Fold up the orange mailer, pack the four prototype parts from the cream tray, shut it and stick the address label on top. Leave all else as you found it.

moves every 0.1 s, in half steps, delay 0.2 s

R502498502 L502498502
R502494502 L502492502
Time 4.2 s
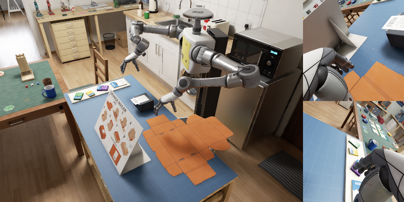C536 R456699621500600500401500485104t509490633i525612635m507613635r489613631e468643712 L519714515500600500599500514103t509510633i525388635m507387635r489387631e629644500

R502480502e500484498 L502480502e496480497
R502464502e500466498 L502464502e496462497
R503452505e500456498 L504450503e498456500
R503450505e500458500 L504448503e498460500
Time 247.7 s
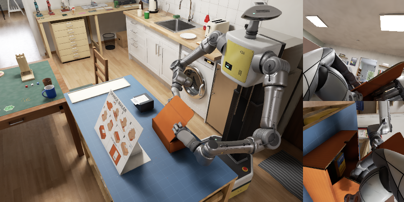C536 R522716519431563465545500411022t515531634i525569635m506569635r489570631e551703642 L536706473482523596577563500002t516467633i524450634m506448634r489448630e647705445

R542482548518500467500 Lt500464484
R509482561517510464500 Lt499465484
R466482573512524466500t500499500i500501500m500501500 Lt499465484
R453468567512536466500t499496500i500504500m500504500r500504500 Lt499465484i496518490
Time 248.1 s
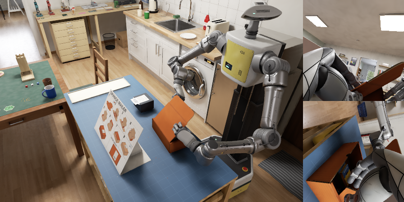C536 R531714527445579472548502412021t516532634i525569635m506569636r489570631e544694645 L536706473482523596577563500002t516467633i524450634m506448634r489448630e647705445

R463442548516544466500t499493500i500508500m500508500r500507500 Lt499465484
R484418520522546469500t498490500i500510500m500510500r500510500 Lt499465484
R503402494525544472500t498489500i500511501m500511500r500510500 Lt498465484
R513394482525542476500t498491500i500509501m500509500r500509500 Lt498465484
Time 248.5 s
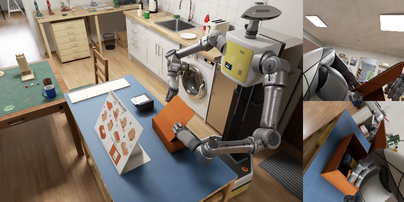C536 R524707541463592492525502403029t515528634i525573635m506573636r489574631e539683652 L536706473482523596577563500002t516467633i523450634m506448634r489448630e647705445

R516394479524542478500t499494500 Lt498465484
R524406468518544479500 Lt498465484
R536426450507546483500e466438406 Lt498465484
R545460433493542493500e480460421 Lt497465484
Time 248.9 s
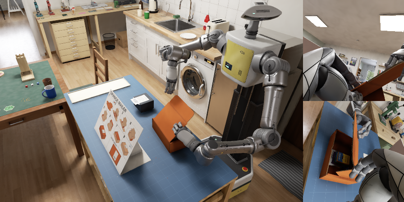C536 R526686539483597518495517402052t513517634i525585636m507585636r489585631e525668634 L536706473482523596577563500002t516467633i523450634m506448634r489448630e647705445

R550496424481534503500e496504430 Lt497465484i496518490
R553518420474528508500 Lt497465484m500512493
R555524419472526509500 Lt497465484
R555526419470526509500 Lt497465485
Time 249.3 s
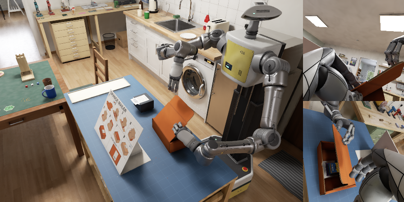C536 R536677525496598518466515407053t513516634i525585636m506586636r489586631e521660616 L536706473482523596577563500002t516467633i524450634m506448634r489448630e647705445

R555528419470528511500 Lt497465484m501514492r499503499
R555528419472528511500 Lt496465485
R557528419472526509500 Lt496465484r500503499
R549536430476524508500 Lt496465484m499512493
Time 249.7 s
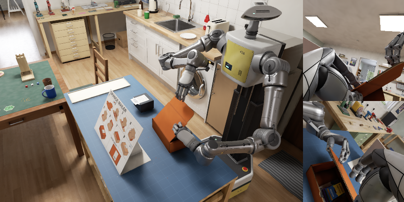C536 R547682506491600498446494416054t513516634i525585636m506586636r489586631e526671599 L536706473482523596577563500002t516467633i524450634m504447634r489448630e647705445

R538548448480518509500 Lt496465485m499511494
R523542472487510506500 Lt495465485i496517491r500504498
R510520492i500500499 Lt495465484m498510494
R502506500i500499499 Lt495465484
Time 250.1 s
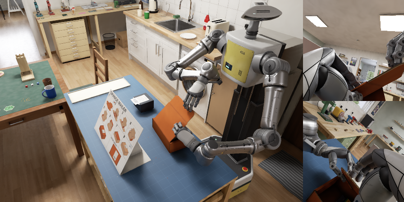C536 R556690490483597484433476430054t513516634i525586636m506586636r489586631e536681584 L536706473482523596577563500002t516468633i524450634m508448634r489448631e647705445

Lt495464484
Lt495464484
R508510503495502505500i500498500 Lt495464484m499510494
R513526504487506514500e508516510 Lt495464484
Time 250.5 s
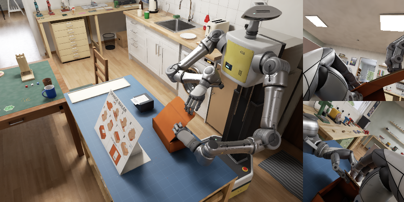C536 R558693488482597482432474431054t513516634i525587635m506586636r489586631e537683583 L536706473482523596577563500002t516468633i523451634m507448634r489448631e647705445

R519542506483504517500e511526516 Lt495464484m499511494
R521554508485500518500e514534525 Lt494464484i496515492m501513493
R517562509485500516500i500497501e515536529 Lt494463483m500511493
R507566507485500516500e512532533 Lt494463484i497512493m498507496
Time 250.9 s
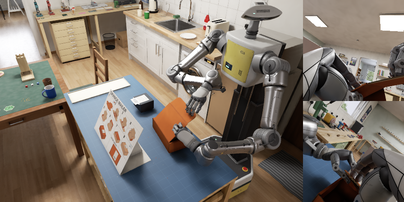C536 R559697488473593474433463436055t513516634i525587635m506586636r489586631e539687585 L536706473482523596577563499002t515469633i523452633m505448634r488447631e647705445

R495566503485500516500e510528532 L502494502500500498500t494462483i497510494m499509494
R486564498485500516500i500501500m500496500e509522530 Lt494462483
R481560494485500516500m500495500e506518525 Lt494462484i497512494m499509495
R473548491485500516500m500497500 Lt493463484i497514493m498508496
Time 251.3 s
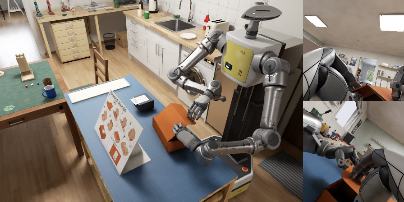C536 R560709488461584463439446442055t513516634i525584636m506589635r489586631e542693590 L536706473482523596577563499002t515469633i523452633m507449634r488447631e647705445

R481538494488498510500m500499500 L507500505497500504500t493464484
R496532501m500501500 L513508508494500511500t493464484i496513493
R503528507 L516514511491500517500t493464484i496513493m500511494
R505526507500500500500 L518516511491502519500t493464484m500511493
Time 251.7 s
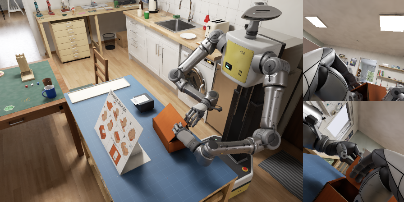C536 R556719486452575454446433448053t513516634i525585636m506584635r489585631e543697594 L536706473481523595576564499002t516468633i524451634m506449634r488448631e647705445

R503524505 L516518511491502515500t493464484i496512494
R501520504r499502500e502502500 L513518508t493464484i496513493
R501518504e500498500 L509516508t493464484m499509495
R500514502r499503501 L509516508t493464484i496514492
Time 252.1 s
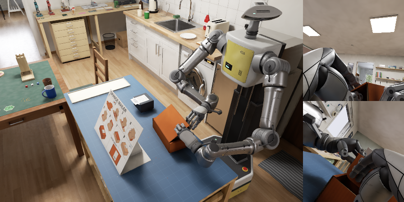C536 R557725487451574454447433449054t513516634i525585636m506586635r489585631e546700595 L539709474478526594567574495002t516468633i524451634m507449634r488448631e648708449

R499510504 L507518507t493464484i497513493m497508496
R499506504r499504501 L507516507t493464484i497512493
R499504504r499505500 L505514505t493464484m497509495
Rr499506500 L503512505t492464484i497514492m499513492r500507497
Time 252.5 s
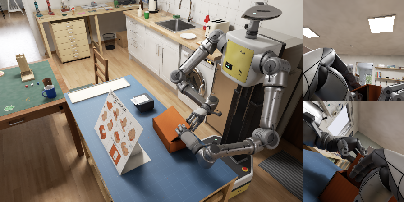C536 R558728487451574454447433449054t513516634i525585636m506586635r489584631e546700595 L540712475478526594566575495002t516468633i524452633m508448634r488446631e648709450

Lt492464484m501515490
Rr500506501 Lt492464484i497513493m501516490
Rr500507501 Lt492464484i497511494m499514492r501508496
R498476514505500495500 Lt492464484i497510495
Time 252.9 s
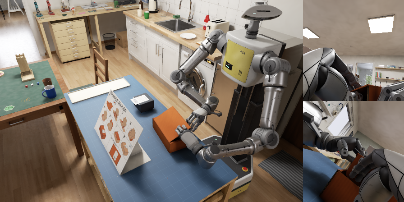C536 R558728487452574454447433448054t513516634i525585636m506586635r488584631e546700596 L541713475477526594566575495003t516468633i524452633m506447635r488445632e648710450

R498440532513502486500r499507500e475478514 Lt492464484m498513493
R488418543518502481500r499507500e462464518 Lt492465484i497513493m498512493r500507496
R471414539520500481500e456454518 Lt492465485i498517491
R452438528522500480500r500503500e456450518 Lt492465485i498516492
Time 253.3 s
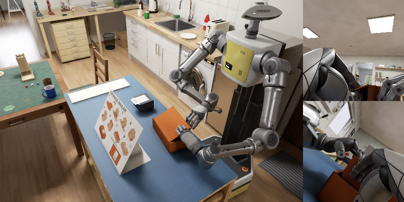C536 R558723490455579457443438446054t513516634i525585636m506586635r489586631e544698597 L541713475477526594566575495003t516468633i521451633m508447634r489444631e648710450

R437470513524500478500e460452517 Lt492465484i497511494m498513492r500506497
R442494504525500476500r500497500e470458509 Lt492464484i497510495
R462504499523502476500r500495500e478466498 Lt494466486i497508496m498513493
R482502501515502482500 Lt495483495i497504498m498506497r500503499
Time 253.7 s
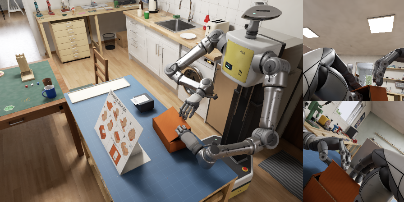C536 R549711496469591471435458437053t513516634i525585636m507584635r488592631e535688601 L541713475478526594566575495002t516468633i524452633m507447635r489444631e648710450

R493500503507500493500 Lt500501500i499500500m499500500r500501500
R499498504 Li501500500m499499500r500499500
Lm500499500
Lt500500499i500499500m500499500r500499500
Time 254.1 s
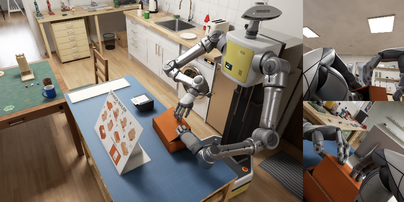C536 R544712496481597483430474434054t513516634i525586636m506586635r488587631e532683601 L541713475478526594566575495004t515469633i524451634m507447635r489444631e649710450

L501502504500500500500t500500499i500499499m500498499r500499500
Lt500503499i501490501m500494499r500494500
Lt499503500i502483501m499488500r500486501
Lt500502501i500481501m499486501r500486500
